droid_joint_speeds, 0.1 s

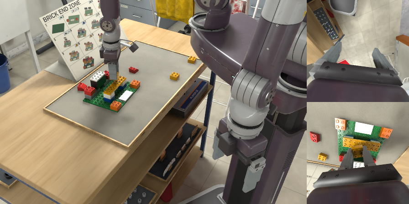R joints 44 65 -8 120 -6 3 -4, 307 -429 102, -1 0 -100, 56 83 0, 30. L joints 17 7 32 122 0 18 -16, 317 265 259, 0 0 -100, 0 100 0, 94. Torso joints 907. Base. Camera 713 592 832, -39 -68 -62, -87 49 1

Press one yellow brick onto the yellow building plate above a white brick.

[-0.43, 0.06, 0.02, -0.11, 0.03, 0.03, 1.30, 0.78, -0.01, -0.01, 0.00, 0.01, 0.00, 0.00, 0.01, 0.00, 0.000, 0.000, 0.000, 0.00]
